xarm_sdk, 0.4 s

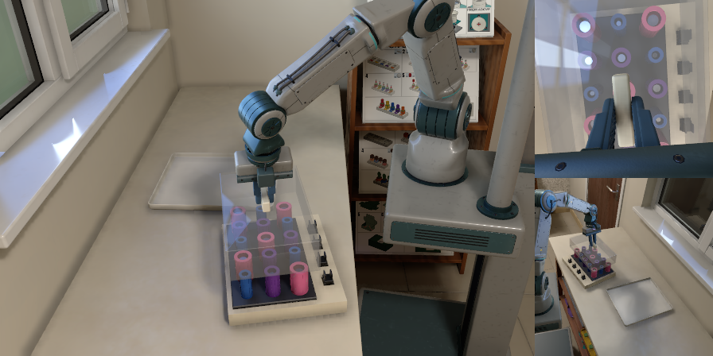R 419 342 213, 9 -24 -97, -93 -36 0, 16. Base. Camera 152 1232 841, 24 -81 -53, -97 -25 -5
arm.set_servo_cartesian([418.7, 341.6, 213.1, -179.9, -14.7, -68.9])
arm.set_gripper_position(122)
base.move(0.0, 0.0, 0.0)

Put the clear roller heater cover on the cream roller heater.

arm.set_servo_cartesian([420.8, 340.4, 195.8, -179.5, -15.0, -68.9])
arm.set_gripper_position(71)
